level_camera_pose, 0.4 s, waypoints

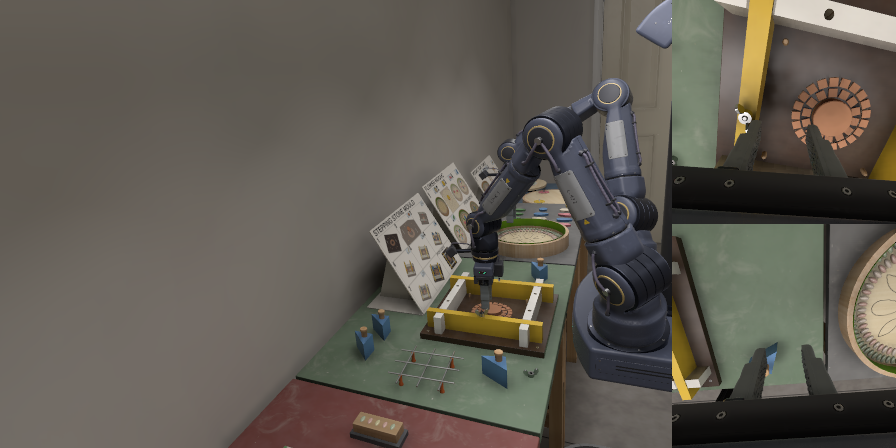R 515 547 1549, 0 100 0, 49 0 87, 36. L 326 650 1195, 0 100 0, 38 0 92, 46. Base. Camera 1564, -4 30 95, 99 13 0
R629637637500600500549500587036 L581663549500600500538500592046 B500500500

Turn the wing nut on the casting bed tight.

L579663543500600500536500593046
